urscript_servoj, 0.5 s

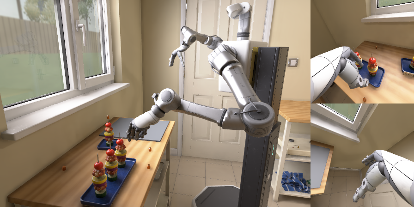R joints 91 50 -58 111 -111 96 -104, 559 -59 430, 0 0 -100, 100 0 0, 104, tips 9 -10 133, 25 112 135, 7 113 135, -11 113 131. L joints -48 34 32 134 19 -65 87, 235 653 163, 42 -7 -91, -16 -99 0, 29, tips 13 -19 134, 16 -82 135, 6 -47 80, -11 -43 71. Torso joints 787. Base. Camera -397 1192 536, 67 -70 -26, -73 -69 -1
servoj([1.5849, 0.8781, -1.0150, 1.9343, -1.9349, 1.6690, -1.8098]) # right
rq_move(0) # right
set_thumb([0.009, -0.010, 0.133]) # right
set_index([0.025, 0.112, 0.135]) # right
set_middle([0.007, 0.113, 0.135]) # right
set_ring([-0.011, 0.113, 0.131]) # right
servoj([-0.8410, 0.6015, 0.5573, 2.3364, 0.3396, -1.1338, 1.5172]) # left
rq_move(184) # left
set_thumb([0.013, -0.019, 0.134]) # left
set_index([0.016, -0.082, 0.135]) # left
set_middle([0.006, -0.047, 0.080]) # left
set_ring([-0.011, -0.043, 0.071]) # left
set_torso([0.787])
set_base([0.000, 0.000, 0.0000])

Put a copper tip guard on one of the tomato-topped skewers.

servoj([1.5852, 0.8767, -1.0156, 1.9329, -1.9357, 1.6689, -1.8102]) # right
servoj([-0.8476, 0.3131, 0.4213, 2.2627, 0.0640, -0.9982, 1.5100]) # left
rq_move(185) # left
set_thumb([0.013, -0.018, 0.134]) # left
set_base([0.000, 0.000, 0.0003])
